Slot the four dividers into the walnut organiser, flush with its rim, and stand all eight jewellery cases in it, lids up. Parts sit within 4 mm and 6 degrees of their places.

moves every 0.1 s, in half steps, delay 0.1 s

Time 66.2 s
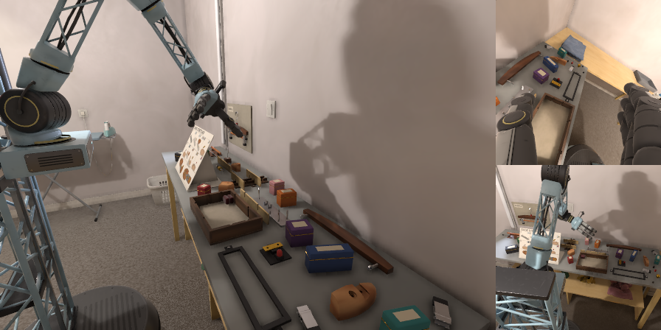C518 R468527456532550419427458446152t500408676i530590678m500590678r470590678e392406457

hold
R500502500500498500500t500503500i500497500m500497500r500497500
R502504500502494500500t500507500i500493500m500493500r500493500
R502506500504490499500t500510500i500490500m500490500r500490500
R502508500504490499500t500510499i500490499m500490499r500490499
R504510501504488499500t500509499i500490499m500490499r500490499
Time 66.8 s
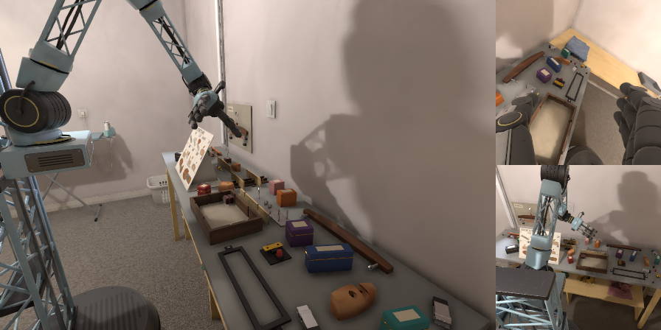C518 R469528456537551422431459441138t500418676i530579678m500579678r470579678e390405456

R506512501506486499500t500507500i500490500m500490500r500490500
R504512501506484499500t500506500i500490500m500490500r500490500
R504514501506482499500t500507500i500490500m500490500r500490500
R505516503506480499500t500507500i500489500m500489500r500489500
R505518503506478501500t500508499i500489500m500489500r500489500
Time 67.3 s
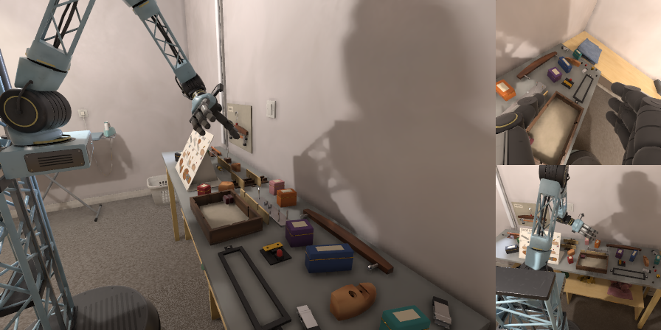C518 R471532456548555432440463429111t500429676i530563678m500563678r470563678e387403454

R504518501506476501500t500508499i500489500m500489500r500489500
R506518501506476499500t500509500i500489500m500489500r500489500
R508522502506472501500t500509500i500489500m500489500r500489500
R510524502505468503500t500510500i500488500m500488500r500488500
R510526500505464503500t500511500i500488500m500488500r500488500
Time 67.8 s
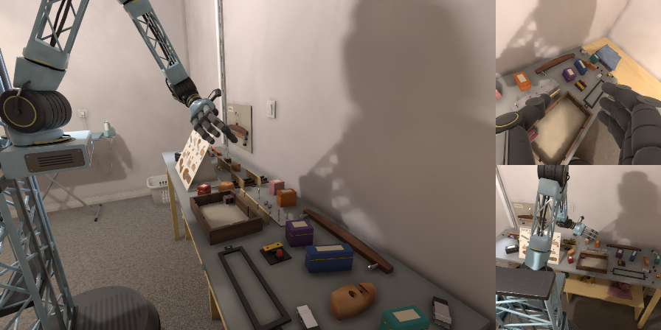C518 R473538457562558448461466415082t500441676i530546678m500546678r470546678e384401451

R512528501505462503500t500510500i500488500m500488500r500488500
R512532503503460503500t500510500i500489500m500489500r500489500
R512532503503458505500t500511500i500489500m500489500r500489500
R512532503501458506500t500511500i500489500m500489500r500489500
R512530501501458506500t500512500i500488500m500488500r500488500e512506456
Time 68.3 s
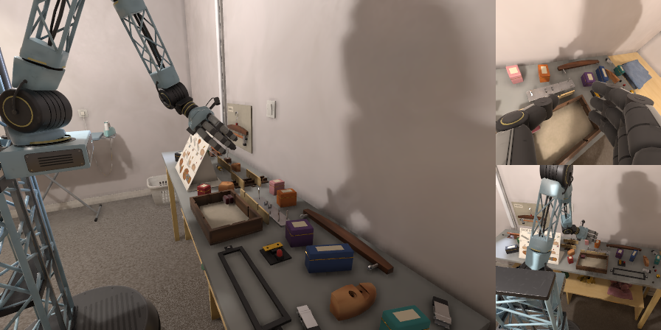C518 R477546459574562475495467406049t500456676i530528678m500528678r470528678e384400444

R514530501499458506500t500512500i500494500m500494500r500494500e515510450
R514530501498458508500t500512500i500495500m500495500r500495500e516512448
R514530503496460507500t500512500i500496500m500496500r500496500e516514448
R516528502494460509500t500512500e518516447
R516528502494460509500t500503499e518516447
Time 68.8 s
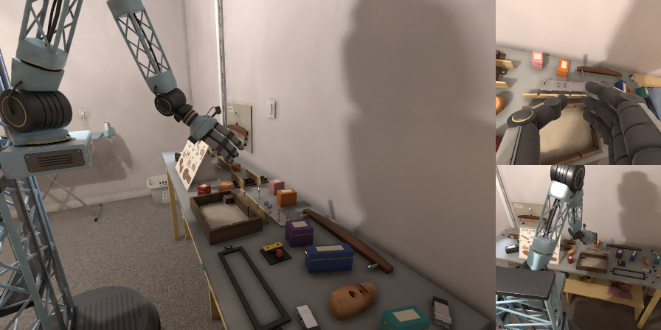C518 R481555460574567500532465412023t500473676i530519678m500519678r470519678e388404431

R516528502493460511500t500509496i500494498m500494498r500494498
R518528502493460511500t500503500i500499500m500499500r500499500
R518528502492460510500t500503501i500501500m500501500r500501500
R518528502489460512500t500501502
R518528504489462514500t500505498i500498499m500498499r500498499
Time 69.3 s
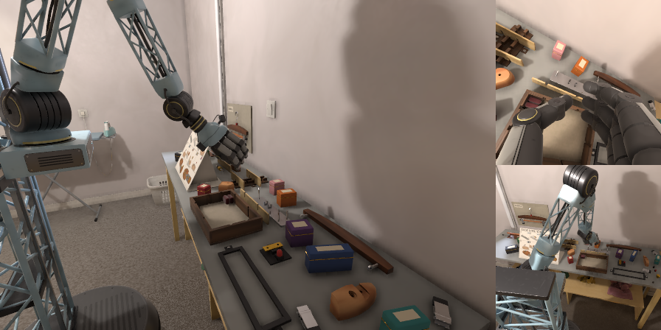C518 R485563461563575520565464433016t500478676i530518678m500518678r470518678e393409419

R518528504489464514500t500501500i500501500m500501500r500501500
R516528502489464514500
R518526504488464516500
R518526504486464515500
R517528506484464517500
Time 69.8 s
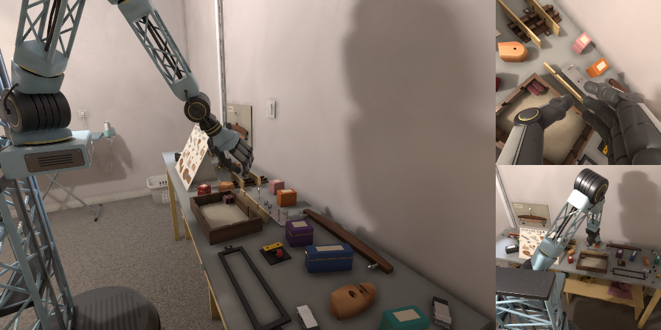C518 R489570463543586529588468464016t500479676i530518678m500518678r470518678e400416411

R517528506484466517500
R517526506484468517500
R517526506483468519500
R517526508482470518500
R517526508482472518500
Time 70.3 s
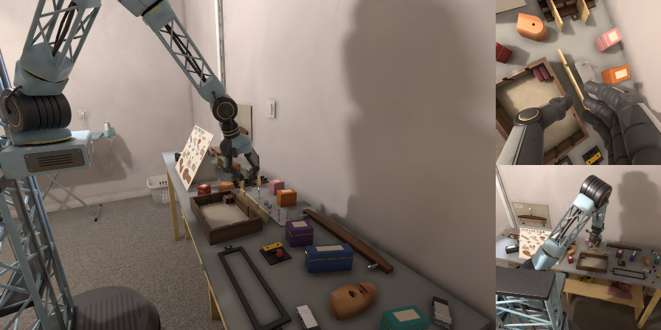C518 R493578464519595524598481497016t500479676i530518678m500518678r470518678e411425414

R515524507481472520500
R515524505481472520500
R517524508482476518500
R515524507482478516500
R513522507484480517500
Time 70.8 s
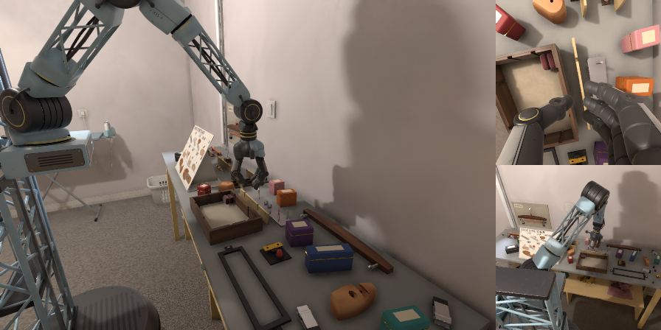C518 R496585466498599510597500523016t500479676i530518678m500518678r470518678e423435423

R511520507484482517500
R511516507484484515500e532538530
R509514506487488511500e525534524
R506512501490490510500
R505510503490490508500
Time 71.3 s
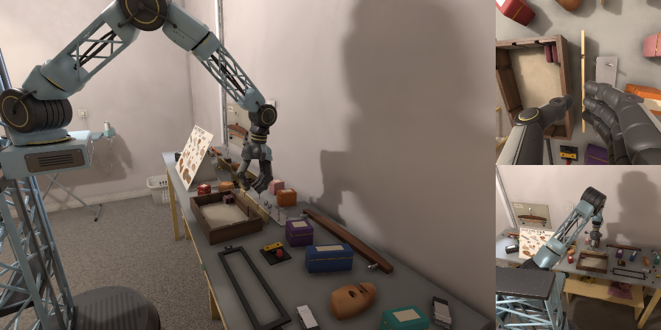C518 R498589467484599497592516535016t500479676i530518678m500518678r470518678e431445430

R505508503492492507500
R503506503495496505500
R502504500497498503500
R502504502497498503500
R500502502498498502500
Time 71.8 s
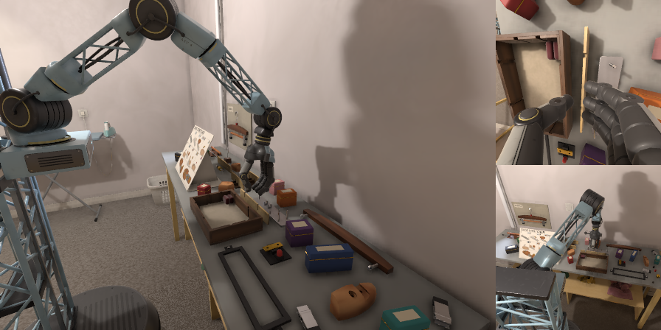C518 R499591467479597492590522538016t500479676i530518678m500518678r470518678e434449434

hold
hold
hold
R502502500
R500512500500498500500
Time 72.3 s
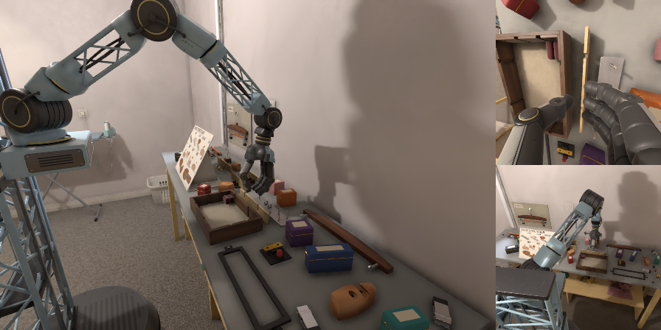C518 R499591467479597491590522538016t500479676i530518678m500518678r470518678e434449434

R500524502
R501536504
R501540504500498500500
R500540502
R500536500t500501500i500499500m500499500r500499500
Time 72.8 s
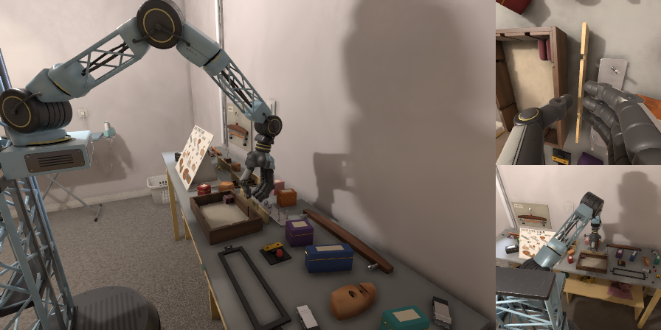C518 R499600468479597491589523540016t500479676i530518678m500518678r470518678e437455436

R500530500t500504500i500496500m500496500r500496500
R500522500
R500512500t500504500i500496500m500496500r500496500
Rt500504500i500496500m500496500r500496500
Rt500504500i500496500m500496500r500496500
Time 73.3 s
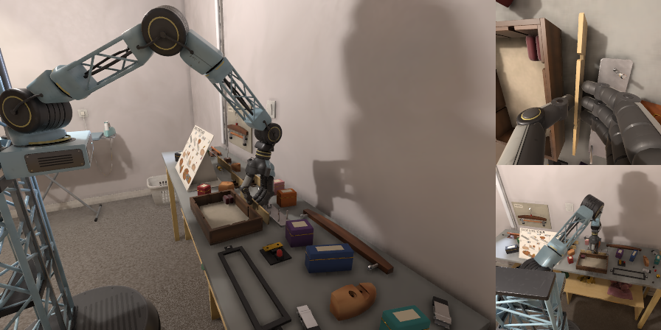C518 R500605468479597491589523540007t500484676i530514678m500514678r470514678e439458436

R500498502t500504500i500496500m500496500r500496500
R500494502t500499500i500501500m500501500r500499500
R500488500t500508496i500497498m500497498r500497498
R500480500t500516492i500492496m500492496r500493496
R498472500t500523488i500488495m500488495r500489495
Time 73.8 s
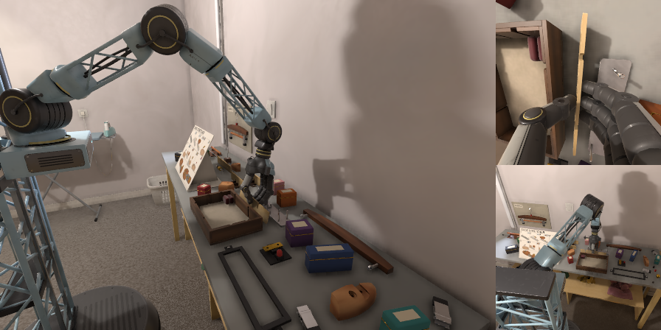C518 R500603468480597491589522540002t500487675i530512677m500512677r470511677e438456436

R498470500t500521490
R500472500t500520490
R500484500
Re502502492
hold
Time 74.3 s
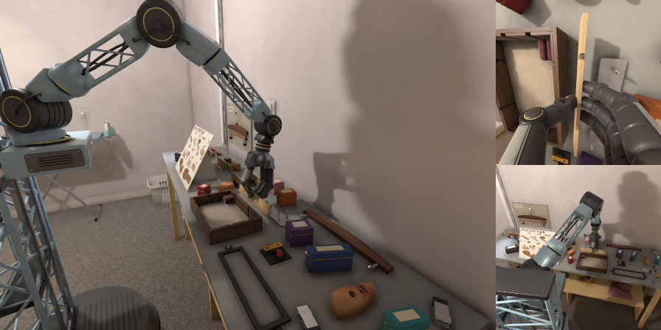C518 R499598468479597491589522540000t500488674i530511677m500511677r470511677e436453435

hold
hold
hold
R495486495502500498500
R490470492503500495500
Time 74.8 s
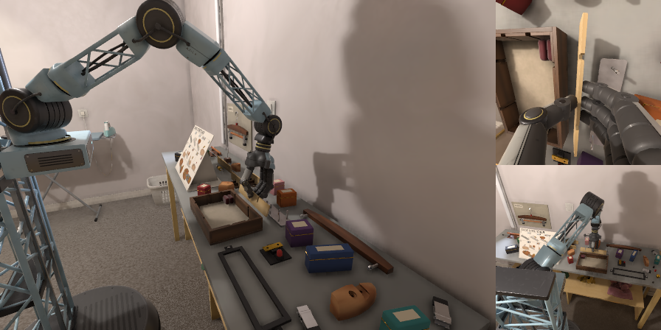C518 R499598468479597491589522540000t500488674i530511677m500511677r470511677e436453435

R486460489504500493500
R482460490506500493500
R481460485506498493500
R474456480506498491500
R457458474511498486500
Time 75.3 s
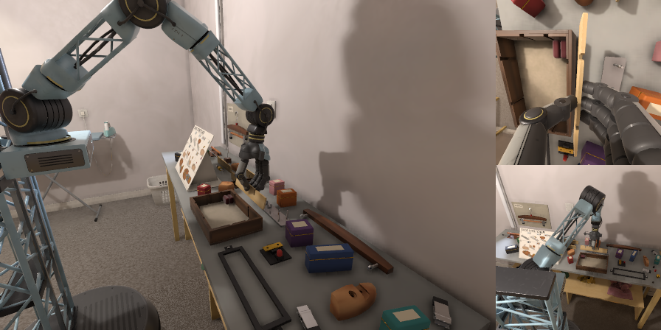C518 R494586464488599496590513542000t500488674i530511677m500511677r470511677e427439429

R442466465514498483500
R437486459514500483500
R442508465514500483500
R459520474511498486500e470482459
R472520479506498491500
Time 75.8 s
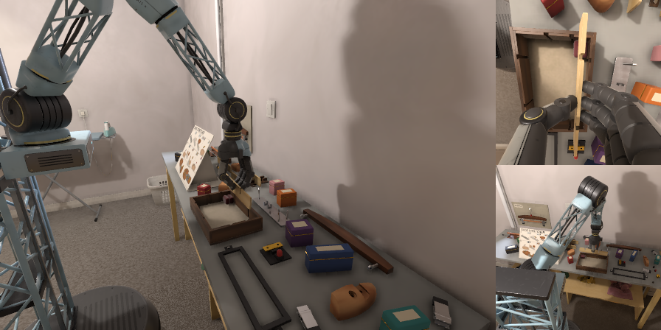C518 R481584455504600507590493543000t500488674i530511677m500511677r470511677e413425417

R484516488503500497500
R493510496502500498500
hold
Rt500519491
hold
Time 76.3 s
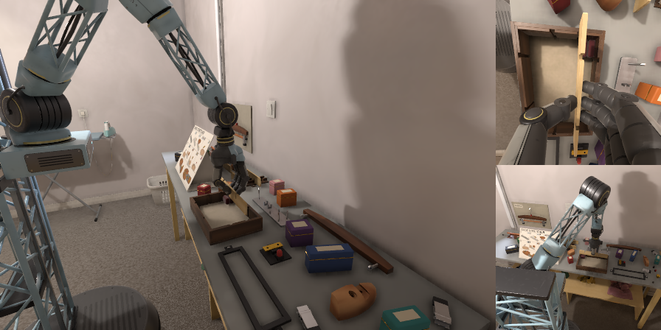C518 R478586454506599509590491544000t500488674i530511677m500511677r470511677e412425415

hold
R501512496
R503526495502500498500
R503528497
R500522498
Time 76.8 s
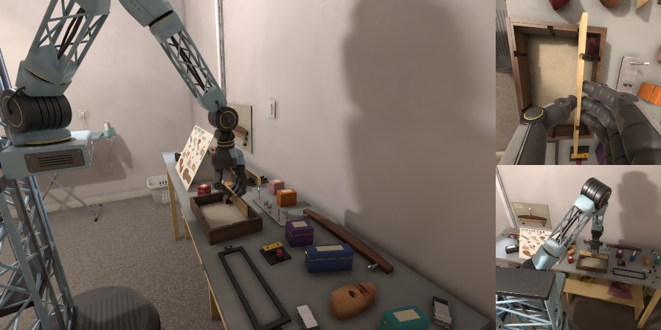C518 R479591453506599510590490543000t500488674i530511677m500511677r470511677e414428414

R500514500498500500500
R500512498
R500508498497500497500
R500508498497500497500
R500510500496500499500
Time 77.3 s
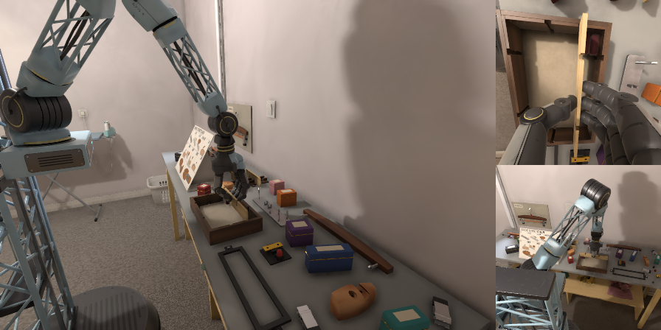C518 R479594453508599508589490544000t500488674i530511677m500511677r470511677e416429418

R500512502496500499500
R500518502497500497500
R498524502497500497500
R500528502
R500528502498500500500
